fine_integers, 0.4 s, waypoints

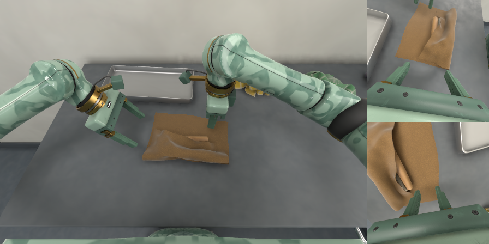R 452 -85 914, 0 0 -100, 99 -12 1, 37. L 413 135 918, -4 -57 -82, -100 7 0, 88. Base. Head 0 55. Camera 157 0 1317, 57 0 -82, 0 -100 0
45232,-8500,91381,23446,20822,20,3737,41271,13535,91787,18046,-19346,5624,8770,0,0,0,4,9605

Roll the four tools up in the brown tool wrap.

45205,-8479,91399,23469,20845,63,3737,44735,10959,93065,19412,-21393,3160,7570,17,0,0,9,9604
